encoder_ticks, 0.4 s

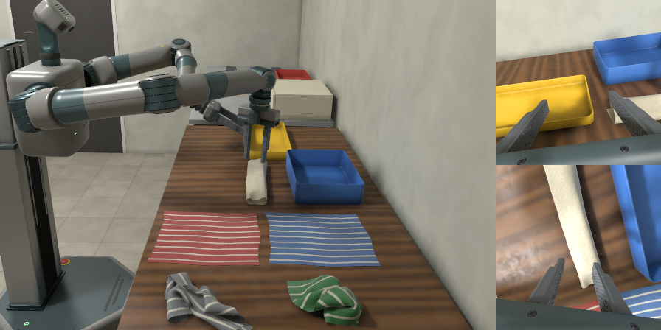R joints 103 20 -101 60 -74 92 -24, 747 -161 126, -5 0 -100, 89 -45 -5, 50. L joints 104 37 -114 125 -153 76 106, 711 152 128, 87 -2 -49, -1 -100 2, 109. Torso joints 574. Base. Camera 689 -1604 676, 2 93 -37, 100 -1 2
3223,2270,893,2736,1207,3096,1779,50,3236,2466,749,3468,306,2912,3252,109,574,0,0,2048

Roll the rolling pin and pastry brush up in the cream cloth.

3177,2173,911,2611,1212,3124,1549,50,3236,2466,749,3468,306,2911,3252,109,574,0,0,2048
